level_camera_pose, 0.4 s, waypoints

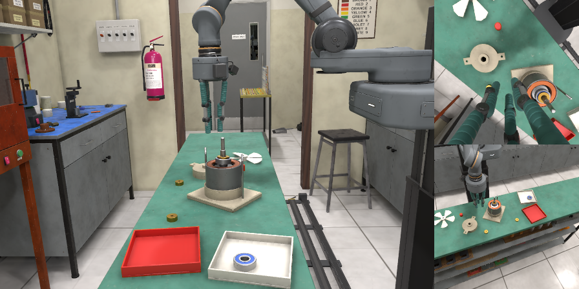R -20 197 1004, 0 100 1, 99 0 -10, 28. Base. Camera 1232, -1 24 97, 100 3 0
R495549501500600501599500490028 B500500500

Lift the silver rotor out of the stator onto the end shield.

R502544473501600500599499490028
